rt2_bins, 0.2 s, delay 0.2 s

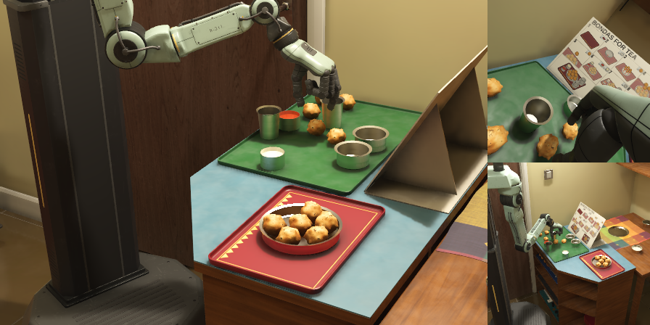R 394 414 97, 0 -1 -100, 85 52 0, 37, tips 20 18 149, 19 94 150, 8 53 90, -13 48 80. Camera 1797 -844 861, -72 53 -44, 60 80 -3

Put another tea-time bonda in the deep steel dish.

0 128 127 127 127 127 128 174 128 128 128 128 128 128 128 128 128 128 128 128
